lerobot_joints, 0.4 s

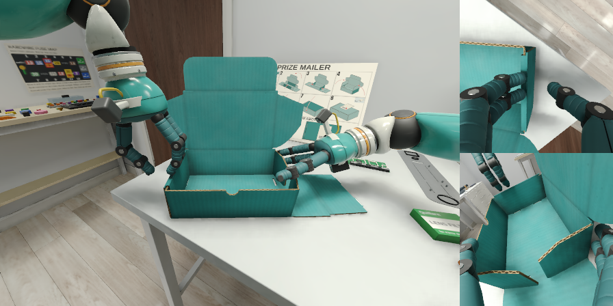R joints 43 48 -40 76 129 -59 25, 504 -122 62, 8 93 -36, 92 -21 -32, 126, tips 0 -82 142, 12 79 144, -12 79 145. L joints 71 46 -56 96 81 -89 -31, 470 109 92, -1 -15 -99, 4 99 -15, 27, tips 0 22 146, 12 -21 147, -12 -21 146. Torso joints 485. Base. Head -3 27. Camera 200 -5 252, 89 -5 -45, -5 -100 0
{"right_j1.pos": 42.8, "right_j2.pos": 48.4, "right_j3.pos": -39.9, "right_j4.pos": 76.0, "right_j5.pos": 129.4, "right_j6.pos": -59.2, "right_j7.pos": 24.6, "right_grip.pos": 100, "right_thumb_x.pos": 0.0, "right_thumb_y.pos": -82.2, "right_thumb_z.pos": 142.1, "right_index_x.pos": 11.5, "right_index_y.pos": 79.0, "right_index_z.pos": 144.1, "right_middle_x.pos": -11.5, "right_middle_y.pos": 78.6, "right_middle_z.pos": 144.7, "left_j1.pos": 71.1, "left_j2.pos": 45.5, "left_j3.pos": -56.4, "left_j4.pos": 95.8, "left_j5.pos": 81.3, "left_j6.pos": -89.3, "left_j7.pos": -31.0, "left_grip.pos": 21, "left_thumb_x.pos": 0.0, "left_thumb_y.pos": 22.5, "left_thumb_z.pos": 145.6, "left_index_x.pos": 11.5, "left_index_y.pos": -21.4, "left_index_z.pos": 146.8, "left_middle_x.pos": -11.5, "left_middle_y.pos": -21.0, "left_middle_z.pos": 146.3, "t1.pos": 485.5, "forward.pos": 0.0, "left.pos": 0.0, "turn_left.pos": 0.0, "pan.pos": -3.0, "tilt.pos": 27.0}

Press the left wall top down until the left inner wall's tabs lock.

{"right_j1.pos": 42.0, "right_j2.pos": 49.1, "right_j3.pos": -39.3, "right_j4.pos": 76.5, "right_j5.pos": 129.7, "right_j6.pos": -59.6, "right_j7.pos": 24.2, "right_grip.pos": 100, "right_thumb_x.pos": 0.0, "right_thumb_y.pos": -97.8, "right_thumb_z.pos": 128.7, "right_index_x.pos": 11.5, "right_index_y.pos": 97.9, "right_index_z.pos": 131.4, "right_middle_x.pos": -11.5, "right_middle_y.pos": 97.3, "right_middle_z.pos": 131.0, "left_j1.pos": 70.5, "left_j2.pos": 45.1, "left_j3.pos": -56.9, "left_j4.pos": 95.3, "left_j5.pos": 80.6, "left_j6.pos": -88.6, "left_j7.pos": -31.3, "left_grip.pos": 21, "left_thumb_x.pos": 0.0, "left_thumb_y.pos": 22.4, "left_thumb_z.pos": 145.0, "left_index_x.pos": 11.5, "left_index_y.pos": -21.2, "left_index_z.pos": 146.1, "left_middle_x.pos": -11.5, "left_middle_y.pos": -20.5, "left_middle_z.pos": 146.3, "t1.pos": 485.5, "forward.pos": 0.0, "left.pos": 0.0, "turn_left.pos": 0.0, "pan.pos": -3.0, "tilt.pos": 27.0}
